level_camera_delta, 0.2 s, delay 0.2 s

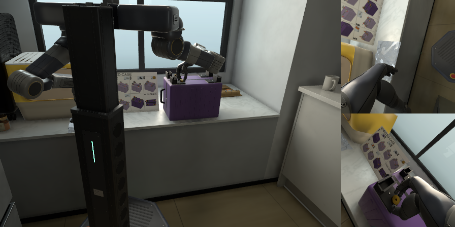R 88 428 1510, -1 100 1, -61 -1 79, 29, tips 14 25 124, 24 69 126, 7 68 125, -10 41 66, -21 40 59. L -485 579 1150, -38 86 -34, -23 -44 -87, 96, tips 15 12 123, 21 -106 124, 4 -106 125, -13 -107 122, -28 -104 102. Base. Camera 1392, 1 41 91, 100 -3 0

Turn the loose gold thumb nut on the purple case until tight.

R500502500500504500491t501504500i500494500m500495500r500500500l500499500 L500500500
